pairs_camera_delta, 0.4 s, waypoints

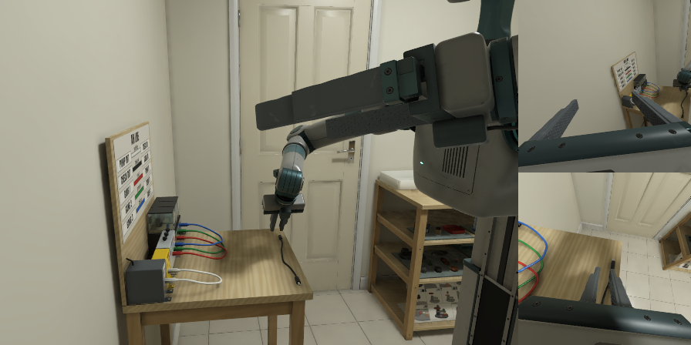R 62 190 1186, -11 64 76, 99 -3 16, 22. L 53 -54 364, -78 9 62, 62 -2 78, 128. Base. Camera 1380, 0 -97 -23

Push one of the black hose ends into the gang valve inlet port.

R: position x=+23 y=+11 z=+9 rotation rx=+0.0 ry=+2.1 rz=-0.3 | L: position x=+0 y=+0 z=+0 rotation rx=+0.0 ry=+0.0 rz=+0.1 | base forward=+0 left=+0 turn_left=+0.0
